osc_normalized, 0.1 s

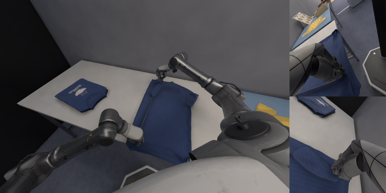R 686 -396 117, 1 0 -100, 76 65 0, 0, tips 18 45 134, 26 53 135, 4 52 135, -11 51 132. L 314 -57 52, 0 0 -100, 49 87 0, 0, tips 18 -45 134, 27 -54 136, 8 -50 135, -11 -52 132. Base. Head -22 48. Camera 128 -31 642, 62 -25 -74, -37 -93 0

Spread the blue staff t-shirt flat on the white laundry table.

[-0.030, -0.049, -0.034, 0.000, 0.000, 0.000, 1.00, 0.000, 0.000, 0.000, 0.000, 0.000, 0.000, 0.000, 0.000, 0.000, 0.000, 0.000, 0.000, 0.000, 0.000, 0.000, 0.000, 0.000, 0.000, 1.00, 0.000, 0.000, 0.000, 0.000, 0.000, 0.000, 0.000, 0.000, 0.000, 0.000, 0.000, 0.000, 0.000, 0.000, 0.000, 0.000, 0.000]
